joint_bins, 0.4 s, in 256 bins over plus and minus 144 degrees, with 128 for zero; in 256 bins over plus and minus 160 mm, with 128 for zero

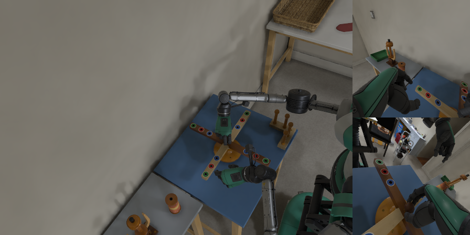R joints 84 13 -60 41 98 -94 -84, 598 -68 119, 0 1 -100, -34 94 1, 22, tips 15 29 124, 24 66 125, 6 66 125, -10 43 56, -22 42 51. L joints 89 60 -75 130 41 -82 128, 534 146 233, 45 -45 -77, -71 -71 0, 28, tips 16 -17 125, 16 -77 126, 7 -43 74, -10 -40 66, -21 -39 59. Torso joints 230. Base. Camera 314 674 1401, 36 -48 -80, -89 -43 -15

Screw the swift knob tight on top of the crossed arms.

124 136 128 143 126 138 148 20 129 131 127 128 127 127 128 128 128 128 128 128 128 128 128 128 128 128 128 128 128 128 74 128 128 128 128 128 128 128 128 128 128 128 128 128 128 128 128 128 128 128
